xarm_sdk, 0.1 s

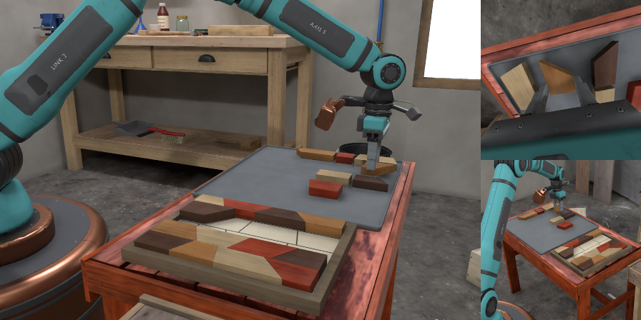R 868 445 601, -1 0 -100, -6 -100 0, 50. Camera 939 -603 926, -36 88 -30, 93 38 -1
arm.set_servo_cartesian([867.5, 445.0, 601.2, -179.8, 0.3, -3.4])
arm.set_gripper_position(386)

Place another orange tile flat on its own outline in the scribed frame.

arm.set_servo_cartesian([865.1, 440.1, 624.1, -179.9, 0.4, -5.4])
arm.set_gripper_position(309)
